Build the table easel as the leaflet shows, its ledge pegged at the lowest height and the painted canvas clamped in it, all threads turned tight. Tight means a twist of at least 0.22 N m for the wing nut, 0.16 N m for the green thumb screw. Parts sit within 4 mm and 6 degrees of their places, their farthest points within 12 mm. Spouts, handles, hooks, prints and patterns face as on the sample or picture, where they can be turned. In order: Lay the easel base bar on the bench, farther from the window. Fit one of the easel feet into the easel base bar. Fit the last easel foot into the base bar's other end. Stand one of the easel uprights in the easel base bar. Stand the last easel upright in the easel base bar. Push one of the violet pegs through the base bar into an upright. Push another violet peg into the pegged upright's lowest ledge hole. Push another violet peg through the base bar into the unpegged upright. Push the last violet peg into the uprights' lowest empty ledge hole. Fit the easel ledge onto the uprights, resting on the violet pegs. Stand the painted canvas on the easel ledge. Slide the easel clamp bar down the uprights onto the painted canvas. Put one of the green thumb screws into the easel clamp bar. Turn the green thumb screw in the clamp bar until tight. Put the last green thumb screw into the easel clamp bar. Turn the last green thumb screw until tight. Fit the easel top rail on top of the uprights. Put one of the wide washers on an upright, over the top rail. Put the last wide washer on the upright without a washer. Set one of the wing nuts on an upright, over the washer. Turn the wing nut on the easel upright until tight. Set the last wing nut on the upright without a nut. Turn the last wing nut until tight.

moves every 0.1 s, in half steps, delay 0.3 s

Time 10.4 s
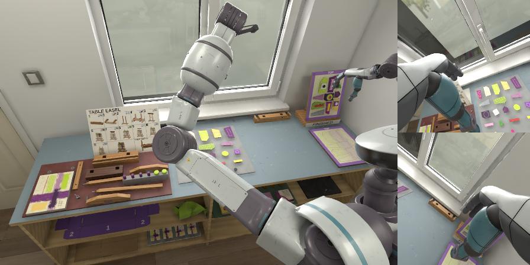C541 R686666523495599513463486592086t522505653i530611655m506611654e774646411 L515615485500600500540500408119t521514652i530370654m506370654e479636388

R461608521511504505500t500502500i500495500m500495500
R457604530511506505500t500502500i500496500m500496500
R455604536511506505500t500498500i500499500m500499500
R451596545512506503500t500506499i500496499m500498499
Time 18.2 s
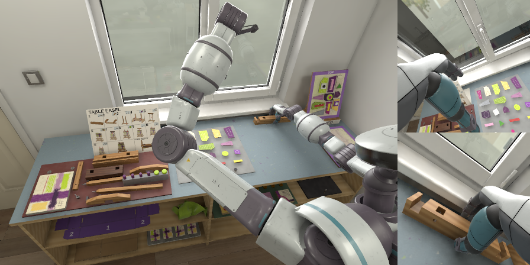C541 R637769599495596528485472595052t521522653i530594655m506594655e685715453 L515615485499600500540500408119t521514652i530370654m506370654e479636388

R500500477482500497500
R499498479484500498500
R499498481484500498500
R497500481482500497500
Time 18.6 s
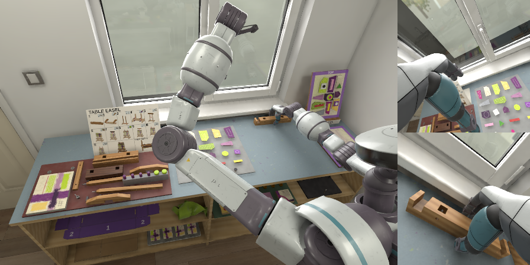C541 R637770595497598517484482597053t521522653i530595655m506595655e684713454 L515615485499600500540500408119t521514652i530370654m506370654e479636388

R497500481484500498500i500499499m500498499
R498500483486500498500
R501498490
Rm500498500
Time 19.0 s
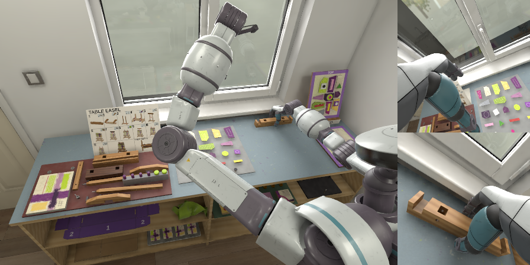C541 R636770591499600506484494599053t521522653i530595655m506595655e684712455 L515615485499600500540500408119t521514652i530370654m506370654e479636388

hold
Rt500501500m500500501
Rt500505500i500497501m500501500
hold
